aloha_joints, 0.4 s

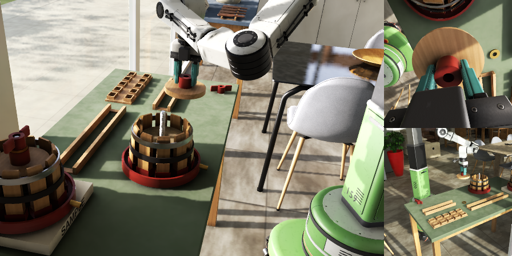R joints -49 62 96 121 -63 -99 -134, 650 -96 218, 0 0 -100, 89 -46 0, 44. Torso joints 582. Base. Camera 896 1100 692, -20 -86 -47, -98 19 7
[-0.863, 1.087, 1.678, 2.109, -1.100, -1.724, -2.332, 0.46, 0.582, 0.000, 0.000, 0.000]

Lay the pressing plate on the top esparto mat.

[-1.063, 1.199, 1.620, 1.983, -1.209, -1.671, -2.010, 0.36, 0.582, 0.000, 0.000, 0.000]
